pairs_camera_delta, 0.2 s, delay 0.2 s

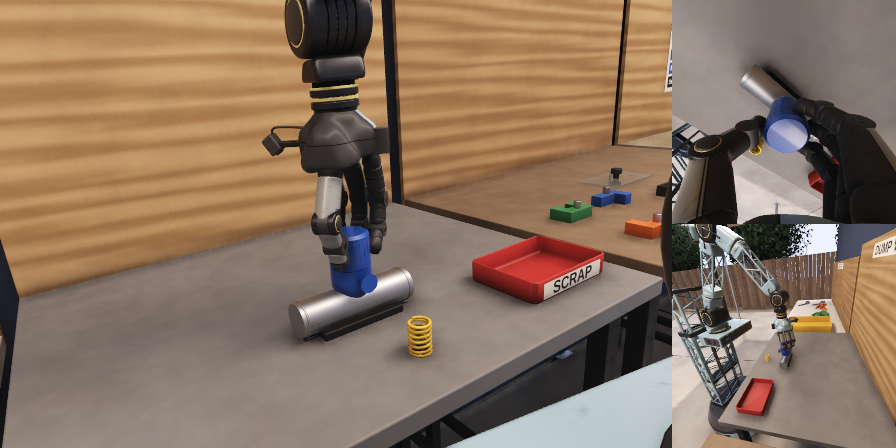R 16 26 633, 9 95 30, 35 -31 88, 50, tips 0 -34 176, 30 23 177, 0 39 178, -30 23 177. Camera 329, -9 -95 -30

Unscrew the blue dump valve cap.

position x=+1 y=-1 z=+1 rotation rx=-3.9 ry=-41.1 rz=-12.9 grip=-15 thumb thumb_x=+0 thumb_y=+31 thumb_z=-12 index index_x=+0 index_y=-12 index_z=-4 middle middle_x=+0 middle_y=-19 middle_z=-4 ring ring_x=+0 ring_y=-13 ring_z=-5
